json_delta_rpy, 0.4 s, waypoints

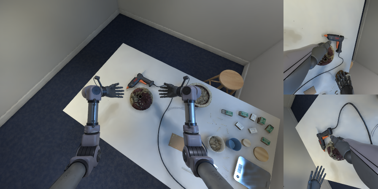R 547 -112 1009, 19 98 -5, 30 -10 -95, 28, tips 56 104 75, 30 143 97, 5 151 106, -20 145 97, -44 120 88. L 547 114 1009, 19 -98 -5, -29 -10 95, 29, tips 55 -104 74, 30 -143 97, 5 -153 102, -20 -144 98, -44 -120 89. Base. Head 0 68. Camera 217 0 1697, 37 0 -93, 0 -100 0

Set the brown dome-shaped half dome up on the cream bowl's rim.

{"right": {"position": {"x": -0.9, "y": 8.3, "z": -87.1}, "rotation": {"roll": 0.1, "pitch": 0.3, "yaw": -0.2}, "grip": 0.30, "thumb": {"thumb_x": -0.1, "thumb_y": 0.6, "thumb_z": 0.2}, "index": {"index_x": 0.2, "index_y": 0.0, "index_z": 0.0}, "middle": {"middle_x": 0.0, "middle_y": 2.9, "middle_z": -4.2}, "ring": {"ring_x": -0.4, "ring_y": -0.3, "ring_z": -0.2}, "little": {"little_x": -0.6, "little_y": 2.1, "little_z": -2.9}}, "left": {"position": {"x": -1.2, "y": -5.3, "z": -86.1}, "rotation": {"roll": 0.0, "pitch": 0.0, "yaw": 0.1}, "thumb": {"thumb_x": 0.1, "thumb_y": 0.0, "thumb_z": 0.0}, "index": {"index_x": 0.2, "index_y": -0.1, "index_z": -0.1}, "middle": {"middle_x": 0.0, "middle_y": 0.4, "middle_z": -0.2}, "ring": {"ring_x": -0.2, "ring_y": 0.0, "ring_z": 0.0}, "little": {"little_x": -0.8, "little_y": -2.3, "little_z": -2.8}}, "base": {"forward": 0.1, "left": -0.1, "turn_left": 0.0}}
